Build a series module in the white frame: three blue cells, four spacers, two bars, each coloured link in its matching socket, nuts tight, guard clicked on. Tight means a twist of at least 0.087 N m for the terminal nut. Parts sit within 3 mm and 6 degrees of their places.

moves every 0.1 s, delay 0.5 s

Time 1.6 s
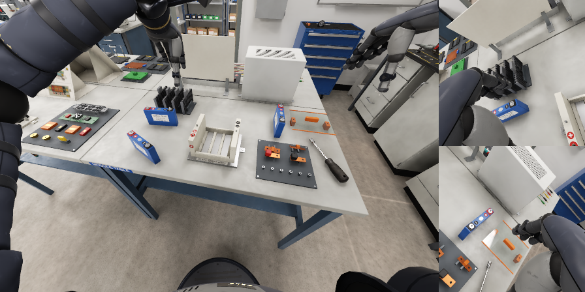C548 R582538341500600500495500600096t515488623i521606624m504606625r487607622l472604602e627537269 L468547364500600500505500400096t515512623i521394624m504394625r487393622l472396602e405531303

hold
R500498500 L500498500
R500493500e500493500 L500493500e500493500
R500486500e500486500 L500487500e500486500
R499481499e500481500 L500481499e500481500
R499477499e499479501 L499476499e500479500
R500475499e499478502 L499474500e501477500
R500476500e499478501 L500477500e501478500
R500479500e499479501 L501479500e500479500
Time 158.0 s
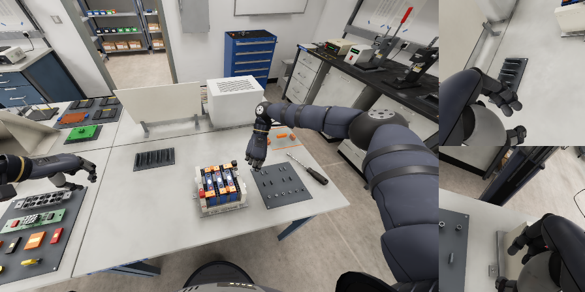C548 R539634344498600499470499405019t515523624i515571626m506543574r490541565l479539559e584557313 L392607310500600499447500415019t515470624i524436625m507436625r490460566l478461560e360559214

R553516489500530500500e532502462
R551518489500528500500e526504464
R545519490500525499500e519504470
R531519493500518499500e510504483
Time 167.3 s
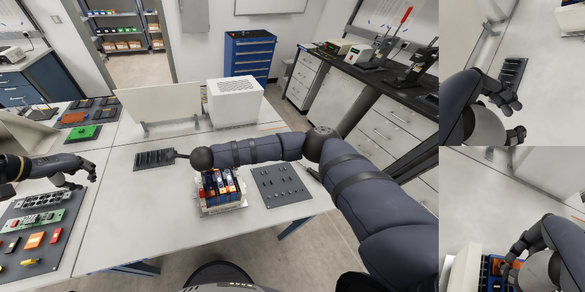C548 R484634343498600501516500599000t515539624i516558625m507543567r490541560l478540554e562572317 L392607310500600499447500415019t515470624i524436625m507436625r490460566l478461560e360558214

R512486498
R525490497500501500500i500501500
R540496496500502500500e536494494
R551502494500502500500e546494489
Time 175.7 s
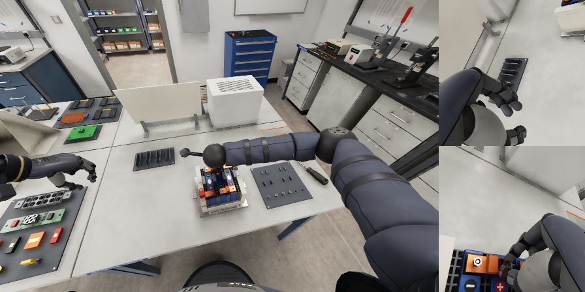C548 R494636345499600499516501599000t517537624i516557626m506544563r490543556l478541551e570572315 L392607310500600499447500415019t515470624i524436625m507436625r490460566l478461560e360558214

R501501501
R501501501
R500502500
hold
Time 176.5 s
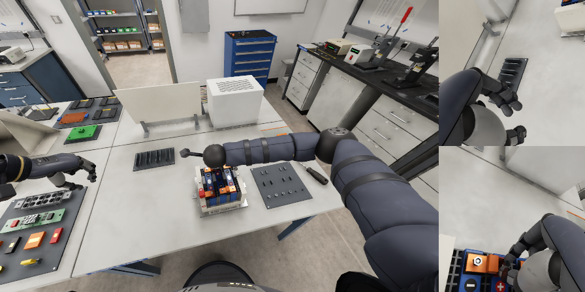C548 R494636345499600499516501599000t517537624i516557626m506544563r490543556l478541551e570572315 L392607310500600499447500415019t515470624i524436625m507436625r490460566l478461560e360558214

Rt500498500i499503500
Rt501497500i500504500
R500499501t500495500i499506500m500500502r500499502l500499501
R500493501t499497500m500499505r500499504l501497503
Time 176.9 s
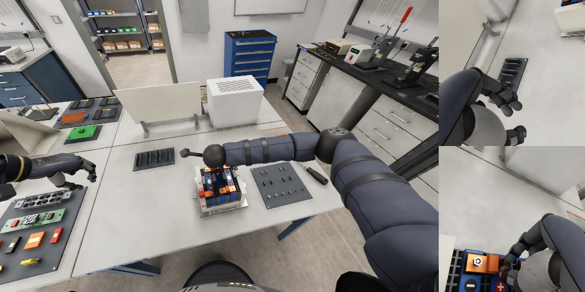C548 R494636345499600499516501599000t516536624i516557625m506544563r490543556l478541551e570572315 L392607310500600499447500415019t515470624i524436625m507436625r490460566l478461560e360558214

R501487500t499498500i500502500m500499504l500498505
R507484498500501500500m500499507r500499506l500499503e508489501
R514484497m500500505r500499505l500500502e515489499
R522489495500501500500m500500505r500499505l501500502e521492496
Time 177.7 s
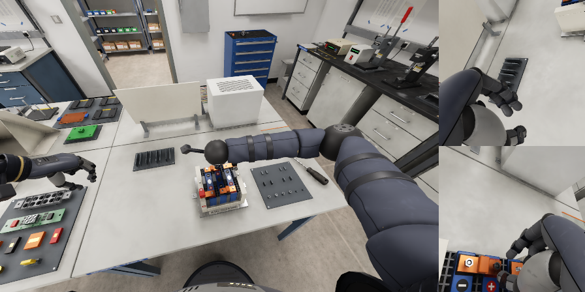C548 R496631345499600499517501599008t516530624i516564626m506543570r490541562l478539556e572569315 L392607310500600499447500415019t515470624i524436625m507436625r490460566l478461560e360558214

R528504494500501500500
R530507494500502500500i499500500l500500501
R535510492e529499482
R545515490500502499500e535498476
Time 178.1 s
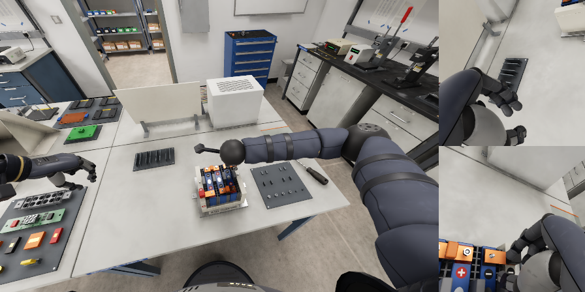C548 R508629342499600499519501598008t516530624i516564626m506543574r490540566l479539558e582567313 L392607310500600499447500415019t515470624i524436625m507436625r490460566l478461560e360558214

R553518489500503499500e542498468
R556519488500503500500e542499462
R557519488500503500500e540497458
R557520488500502500500e536495456
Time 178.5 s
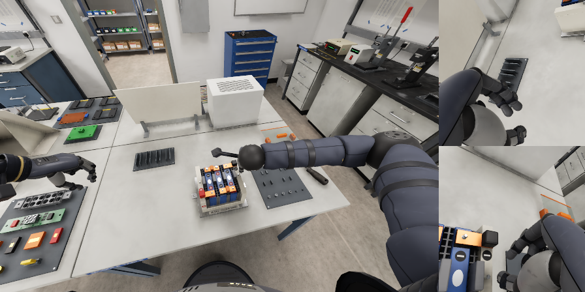C548 R522631340499600500521501598008t516530624i515564626m506543574r490540566l478539559e595567307 L392607310500600499447500415019t515470624i524436625m507436625r490460566l478461560e360558214

R555520488500502500500e531494456
R553521488500503500500e525494459
R549521490500503500500
R535521493
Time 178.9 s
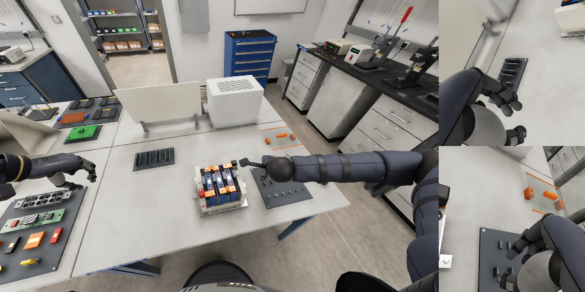C548 R545639335500600500525500597008t516530624i515564626m506543574r490540566l478539560e611566293 L392607310500600499447500415019t515470624i524436625m507436625r490460566l478461560e360558214

R519519496
R508512499
hold
hold
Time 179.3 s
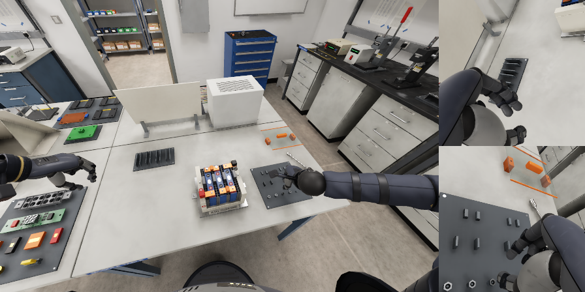C548 R569648329500600500529500596008t516530624i515564626m506543574r490540566l478539560e625564274 L392607310500600499447500415019t515470624i524436625m507436625r490460566l478461560e360558214

hold
hold
hold
R500508501500501499500
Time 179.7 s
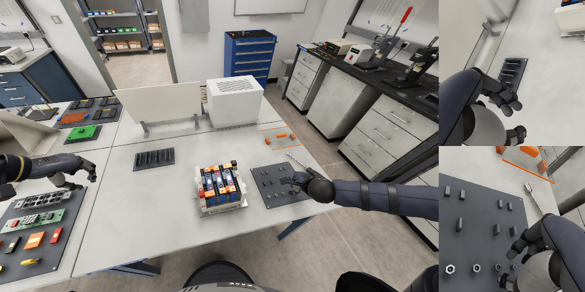C548 R577655328499600500529501596008t516530624i515564626m506543574r490540566l478539560e628564267 L392607310500600499447500415019t515470624i524436625m507436625r490460566l478461560e360558214

R500515501
R499515501
R500511500501500500500
R500506499
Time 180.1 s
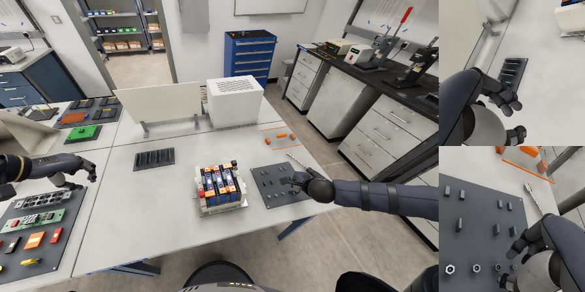C548 R576655328500600500529500596008t516530624i515564626m506543574r490540566l478539560e628564268 L392607310500600499447500415019t515470624i524436625m507436625r490460566l478461560e360558214

hold
hold
hold
R500500501t500504500i501495500
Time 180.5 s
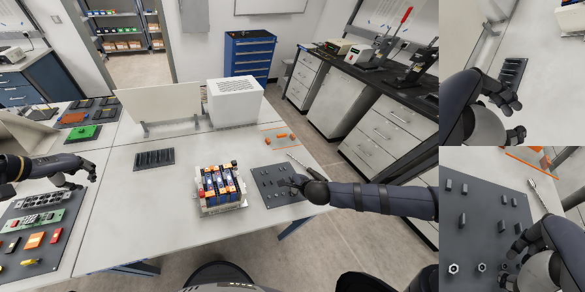C548 R576660328500600500530500595008t516530624i515564626m506543574r490540566l478539560e627567270 L392607310500600499447500415019t515470624i524436625m507436625r490460566l478461560e360558214

R501501501499499500500t500505500i501494500
Ri501493500
R500500500500500500500t499504500i500494500
Rt499504500i500494500
Rt500503499i501496498
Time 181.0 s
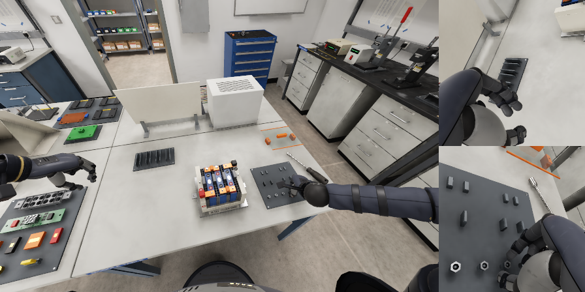C548 R576661328500600500530499595008t516530624i515564626m506543574r490540566l478539560e627567270 L392607310500600499447500415019t515470624i524436625m507436625r490460566l478461560e360558214

R500500500t501507497i501492496m500500498r500500498l501501498
R500498500t502511496i502488495m500500497r500500497
R498490500t502512496i502489496m500500497r500500497l501501497
R493480502m500500497r500500497
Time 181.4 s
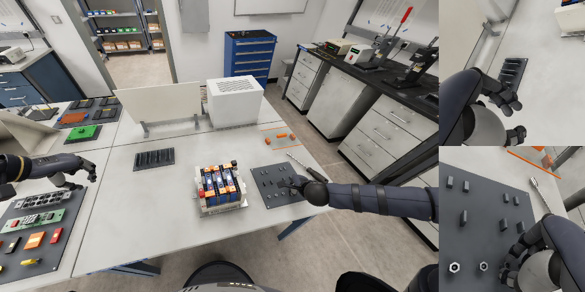C548 R577661328500600500530500596000t515535625i516557627m506543574r490540566l478539560e626567270 L392607310500600499447500415019t515470624i524436625m507436625r490460566l478461560e360558214

R479473506500499500500m500500497r500500497l500500498e497493510
R463470509500497500500m500500497r500500497l500500498e491495522
R451471513500496500500m500500497r500500497l500500498
R446473515499496500500
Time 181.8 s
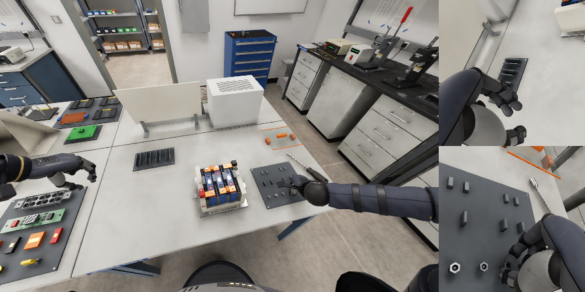C548 R576661328500600500530500596000t515536624i516556625m506543572r490540564l479540558e627567270 L392607310500600499447500415019t515470624i524436625m507436625r490460566l478461560e360558214

R444474515499496500500m500500497r500501497l500501498
R444474515500496500500e466498543
R445474514500496500500
R446474514500496500500m500501498r500501498l500501498
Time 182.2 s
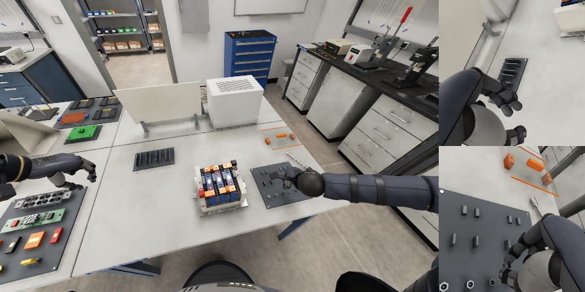C548 R565648332500600500527500596000t515536624i516556625m506543568r490540561l479540555e625565274 L392607310500600499447500415019t515470624i524436625m507436625r490460566l478461560e359558214

R451478513500497500500
R458482511500497500500e467495525
R469488508m500501499r499501499e474494518
R478494506500498500500
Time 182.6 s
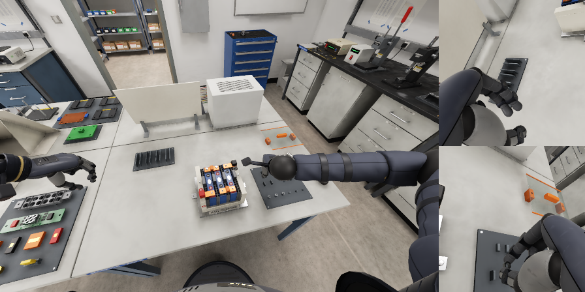C548 R540637338500600500521500598000t515536624i516556625m506543565r490541558l478541553e613566292 L392607310500600499447499415019t515470624i524436625m507436625r490460566l478461560e360558214

R482498505
R483500505500499501500
R482500505500499501500
R482501505501498500500
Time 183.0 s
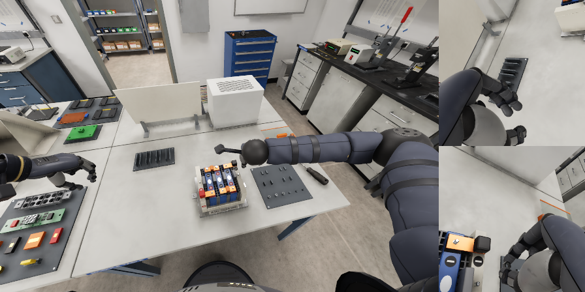C548 R520628343500600500516500599000t515536624i516556625m506545563r490542556l478542551e597564306 L392607310500600499447499415019t515470624i524436625m507436625r490460566l478461560e360558214

R483503504
R486507503500499500500
R491515502e490506503
R497520501e493507501
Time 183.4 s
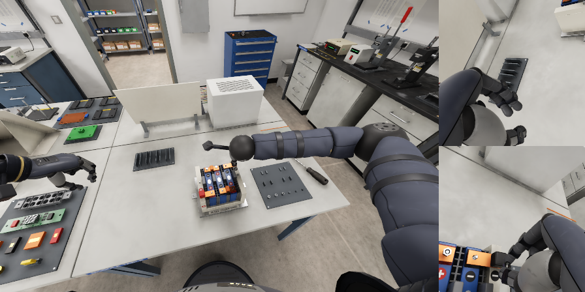C548 R512627346500600499514501599000t515536624i516556625m506545563r490543556l478542551e588564310 L392607310500600499447500415019t515470624i524436625m507436625r490460566l478461560e360558214

R500514500
hold
hold
hold
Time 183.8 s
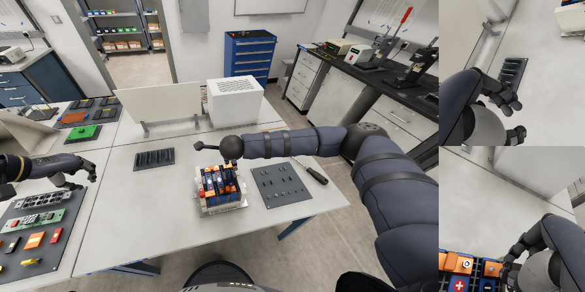C548 R505630348500600500512500599000t515536624i516556625m506545563r490543556l478542551e582566313 L392607310500600499447500415019t515470624i524436625m507436625r490460566l478461560e360558214

R500502500501502500500
R499504500501504499500
R499504499
R500503500
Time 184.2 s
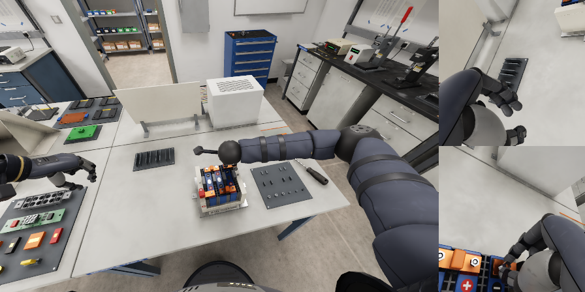C548 R504634348500600500512500599000t515536624i516556625m506545563r490543556l478542551e580568313 L392607310500600499447500415019t515470624i524436625m507436625r490460566l478461560e360558214

hold
R500500500500501500500
hold
R499500499
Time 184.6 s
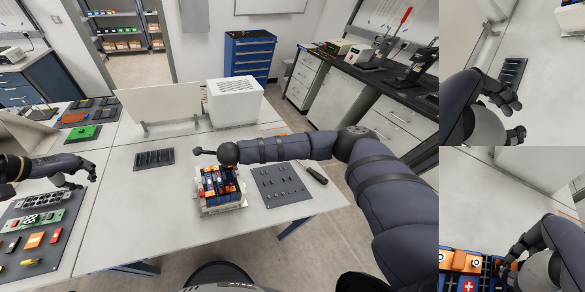C548 R504635348501600501516499599000t515536624i516556625m506545563r490543556l478542551e579569313 L392607310500600499447500415019t515470624i524436625m507436625r490460566l478461560e360558214

R500501499t503511496
R501501499
R502500500
hold
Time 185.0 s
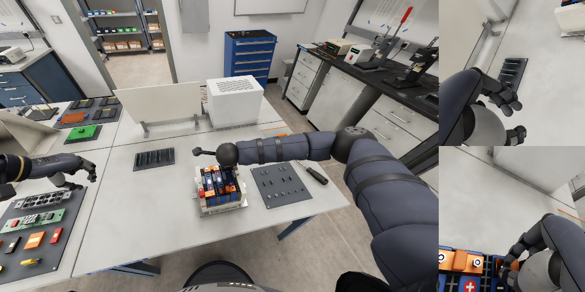C548 R504636348501600501517499599000t515536624i516556625m506545563r490543556l478542551e578570314 L392607310500600499447500415019t515470624i524436625m507436625r490460566l478461560e360558214

R500502500
hold
hold
R500501500t500508498i501492497
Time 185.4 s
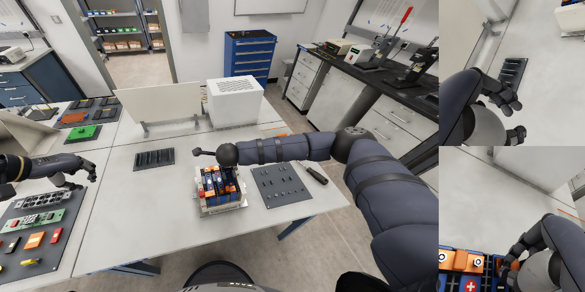C548 R504636348501600501517499599000t517536624i516556626m506545563r490543556l478542551e578570313 L392607310500600499447500415019t515470624i524436625m507436625r490460566l478461560e360558214

R500500500t500503499i500497499
Rt500499500i500501500
Rt500498500i500502500
Rt501497500i500503500
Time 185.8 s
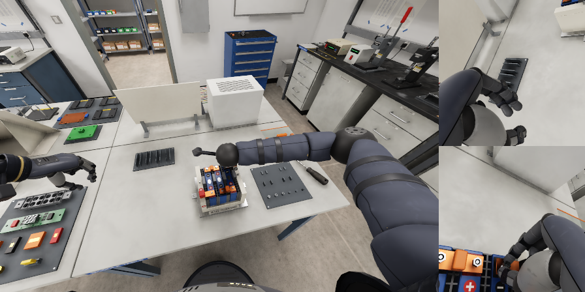C548 R504636348501600501517499599000t517536624i516556625m506545563r490543556l478542551e578570314 L392607310500600499447500415019t515470624i524436625m507436625r490460566l478461560e360558214

R500498500t501496500i500504500
R500493500t500497500i499505500m500500501r500500501l500500501
R501487500t499499500i499504500m500501503r500497503
R506483498t498500500m500498506r500498506l501498505
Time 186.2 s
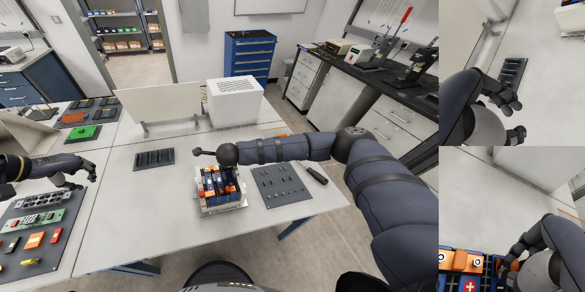C548 R504636348501600501517499599002t517534624i516557626m506545563r490543556l478542551e578570313 L392607310500600499447500415019t515470624i524436625m507436625r490460566l478461560e360558214

R511483496m500496506r500499504l500499503
R517490494500501500500t499499500m500499506r500500503l501498505
R524497492500502500500m500500505r500501504l501499504e522495492
R530502490500502500500m500501504e525496489
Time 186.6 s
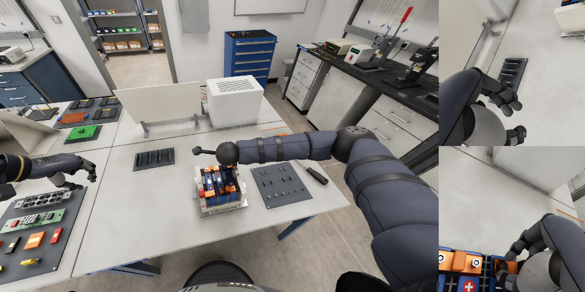C548 R504634348501600501517499599008t517531624i516562625m506545563r490542556l478542551e579570313 L392607310500600499447500415019t515470624i524436625m507436625r490460566l478461560e360558214

R535506489500502500500r500500502e532499484
R543513486499503500500r500500502l500500501e538501478
R550518483499503500500e543502471
R553521482500503501500r500500501e543501466
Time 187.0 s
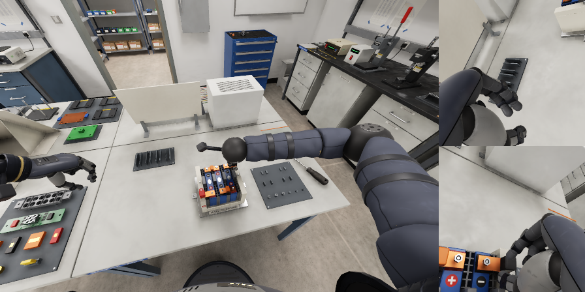C548 R510629346501600501518499598008t515530624i515564626m507543571r490540562l478540556e584566312 L392607310500600499447500415019t515470624i524436625m507436625r490460566l478461560e360558214

R554523482500503501500
R553523483500503500500
R552523483500503500500
R549524483500503500500
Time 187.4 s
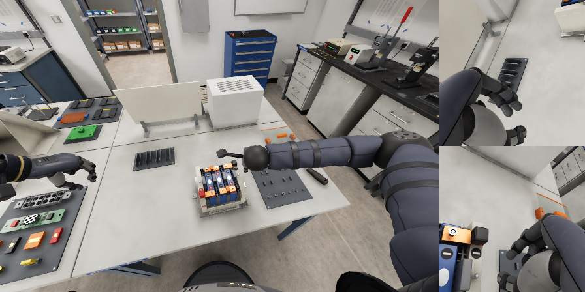C548 R527633340501600500521500598009t515530624i515564626m507543574r490541565l479539559e597566305 L392607310500600499447500415019t515470624i524436625m507436625r490460566l478461560e360558214

R545524485499503500500
R532523490e511498480
R518519494500501500500
R507511498
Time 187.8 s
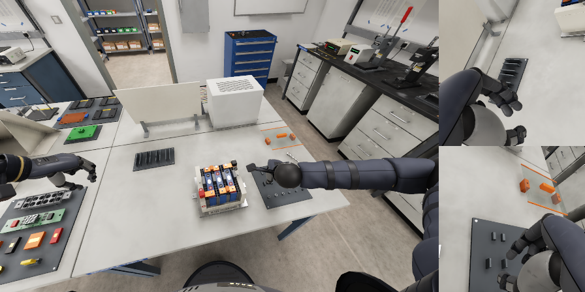C548 R550643332500600501526499597009t515530624i515564626m507543574r490541566l478539559e615567289 L392607310500600499447500415019t515470624i524436625m507436625r490460566l478461560e359558214

hold
hold
R500500500
R501502500
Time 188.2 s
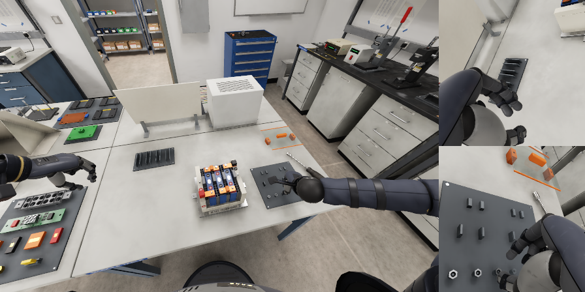C548 R567653327500600500529500596009t515530624i515564626m507543574r490541566l478539559e625566274 L392607310500600499447500415019t515470624i524436625m507436625r490460566l478461560e359558214

R501508500
R500515501501501500500
R499516501
R499512500
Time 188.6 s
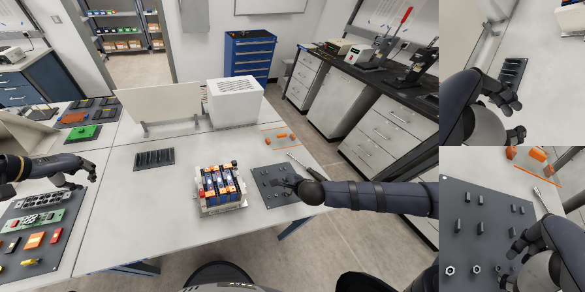C548 R568655326500600500529500596009t515530624i515564626m507543574r490541566l478539559e625566273 L392607310500600499447500415019t515470624i524436625m507436625r490460566l478461560e360558214

R500506499
hold
hold
hold
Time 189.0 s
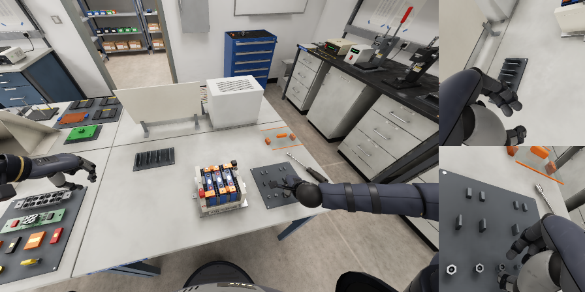C548 R568659326500600501530500595009t515530624i515564626m507543574r490541566l478539559e624568274 L392607310500600499447500415019t515470624i524436625m507436625r490460566l478461560e360558214

R500500501499500499500t500503500i501495500
Rt500504500
Ri501494500
Rt499503501i500494500
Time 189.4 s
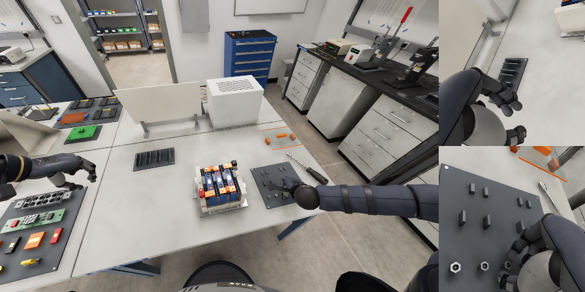C548 R568662326500600501530499595009t515530624i515564626m507543574r490541566l478539559e624570275 L392607310500600499447500415019t515470624i524436625m507436625r490460566l478461560e360558214

Rt499503500i500494500
Rt500504500i500496500
Rt501504499i501495498
R500498500t501508497i501491496m500500498r500500498l500500498
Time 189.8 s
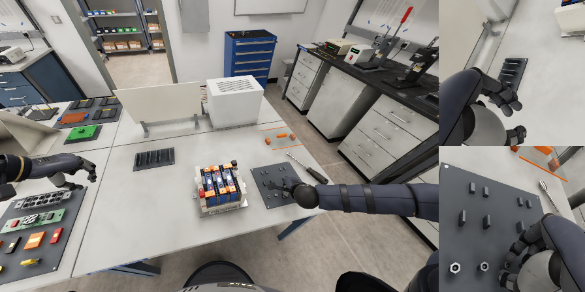C548 R568662326501600500530500595004t515533624i516559626m507543574r490541566l478539559e623570275 L392607310500600499447500415019t515470624i524436625m507436625r490460566l478461560e360558214

R499491500500499500500t501511496i502487495m500500497r500500497l501500497
R495482499i502488495m500500497r500500497
R482473497500499500500t501512497i502488496m500500497r500500497l501501497e499492506
R468469496500498500500m500500497r500500497e492494517
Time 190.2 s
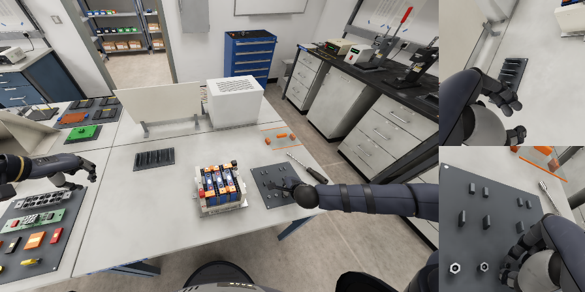C548 R568662327501600500530500595000t515534625i516556627m507543574r490541566l478539559e623570275 L392607310500600499447500415019t515470624i524436625m507436625r490460566l478461560e360558214

R456470495499497500500t502512496i502489496m500500497l500500498
R450472494499497500500m500500497r500501497l500500498
R448473493500497500500
R448474493500497500500m500500497r500501497l500501498e467505538
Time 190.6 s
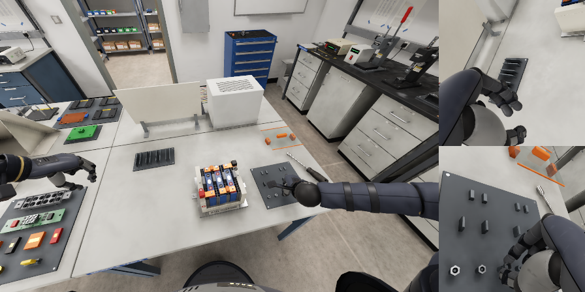C548 R566656326501600500529500596000t515535624i516555625m507544571r490541563l479539557e624569275 L392607310500600499447499415019t515470624i524436625m507436625r490460566l478461560e359558214

R449476493500497500500e461503539
R451479494500496500500e459503535
R459485495m500501498r500501498l500501499e464504527
R468490496499498500500e469503520
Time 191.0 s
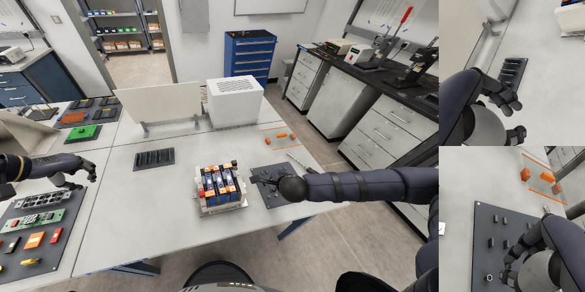C548 R547643324500600500525500597000t515535624i516555626m507544567r490541559l479540554e618568285 L392607310500600499447499415019t515470624i524436625m507436625r490460566l478461560e360558214

R472493496499498500500e472503516
R474494496500498500500e473503514
R476495496
R479497497500498500500
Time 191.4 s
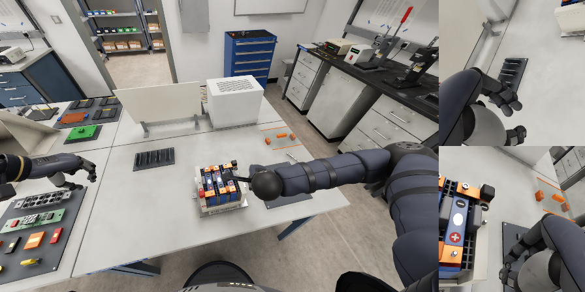C548 R525633321500600500520500598000t515535624i516555626m507544565r490542557l478541552e601570301 L392607310500600499447499415019t515470624i524436625m507436625r490460566l478461560e360558214

R481499498
R482500498500499501500
R482500497500499501500
R482500497500499500500
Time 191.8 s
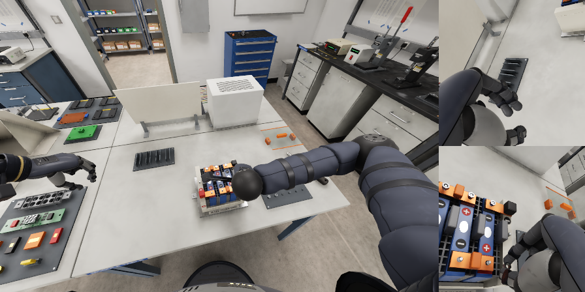C548 R513630319501600500518500598000t515535624i516555626m507545563r490542556l478542551e588572309 L392607310500600499447499415019t515470624i524436625m507436625r490460566l478461560e359558214

R482500497500499500500e480499506
R480501498500498500500e480500505
R479502497e478505503
R481505497500499500500e480506502
